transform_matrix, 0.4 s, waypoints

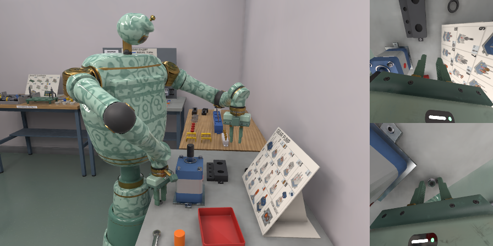R 286 -78 16, 0 0 -100, 12 -99 0, 32. L 438 248 222, 0 0 -100, 94 34 0, 26. Base. Camera 960 -741 621, -61 74 -28, 77 64 0
right matrix: 0.992 0.124 -0.004 0.286 0.124 -0.992 0.004 -0.078 -0.004 -0.004 -1.000 0.016; gripper: 0.032
left matrix: -0.343 0.939 -0.002 0.438 0.939 0.343 0.003 0.248 0.004 -0.001 -1.000 0.222; gripper: 0.026
base: 0.000 0.000 0.000

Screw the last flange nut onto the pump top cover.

right matrix: 0.992 0.123 -0.002 0.285 0.123 -0.992 0.010 -0.078 -0.001 -0.010 -1.000 0.016; gripper: 0.000
left matrix: -0.343 0.939 -0.003 0.438 0.939 0.343 0.003 0.247 0.004 -0.001 -1.000 0.222
